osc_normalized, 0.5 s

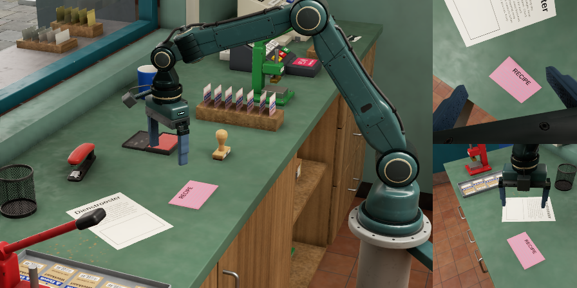R 416 -273 1043, 0 1 -100, 21 -98 -1, 110. Camera 899 1113 1718, -36 -84 -41, -92 39 1

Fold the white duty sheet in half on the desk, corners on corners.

[0.441, 0.008, -0.103, -0.001, 0.000, 0.145, -1.00]
